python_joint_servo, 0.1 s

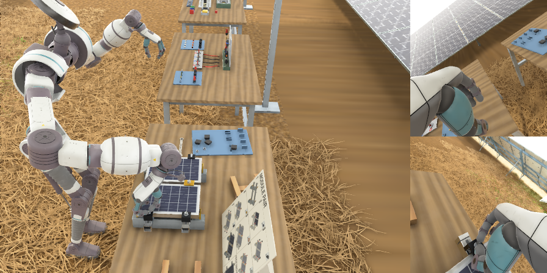R joints 93 71 -83 87 74 -116 161, 573 -649 116, 1 0 -100, -84 -55 -1, 0, tips 25 44 133, 29 72 136, 9 56 79. L joints 4 56 49 133 69 -96 14, 443 525 290, 0 1 -100, -100 0 0, 40, tips 21 -28 153, 33 -89 155, 9 -88 155. Torso joints 505. Base. Camera 807 -1739 1232, -1 83 -56, 100 3 2
right.servo_j([1.614, 1.245, -1.448, 1.523, 1.283, -2.017, 2.810])
right.gripper.move(0.000)
right.move_thumb(0.025, 0.044, 0.133)
right.move_index(0.029, 0.072, 0.136)
right.move_middle(0.009, 0.056, 0.079)
left.servo_j([0.062, 0.974, 0.850, 2.316, 1.203, -1.684, 0.249])
left.gripper.move(0.040)
left.move_thumb(0.021, -0.028, 0.153)
left.move_index(0.033, -0.089, 0.155)
left.move_middle(0.009, -0.088, 0.155)
torso.move(0.505)
base.move(0.000, 0.000, 0.000)

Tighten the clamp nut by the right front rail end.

right.servo_j([1.616, 1.246, -1.451, 1.527, 1.264, -2.009, 2.778])
right.move_thumb(0.026, 0.052, 0.130)
right.move_index(0.029, 0.062, 0.131)
left.servo_j([0.063, 0.977, 0.847, 2.316, 1.203, -1.683, 0.252])
